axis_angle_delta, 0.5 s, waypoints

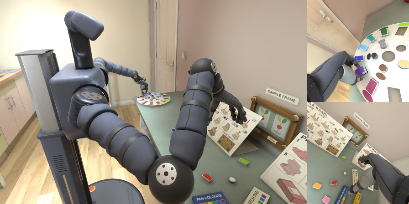R 521 -282 291, 0 0 -100, 100 0 0, 96, tips 15 -12 123, 21 106 124, 4 106 125, -13 107 122, -28 104 102. L 426 714 44, 0 0 -100, -80 -60 0, 11, tips 15 -28 124, 16 -63 126, 6 -45 62, -10 -43 55, -22 -42 51. Base. Camera 158 -736 604, 21 89 -41, 97 -24 -2

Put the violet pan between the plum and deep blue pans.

right position: 0.0 0.0 0.0
left position: 0.1 0.1 -0.5; rotation: 0.15 0.00 0.99 1.0; gripper: 0.0; thumb: 0.2 -1.4 -0.4; index: 0.2 1.5 -0.5; middle: 0.0 0.0 0.0; ring: 0.0 0.0 0.0; little: 0.0 0.0 0.0
base: 0.0 0.0 0.0
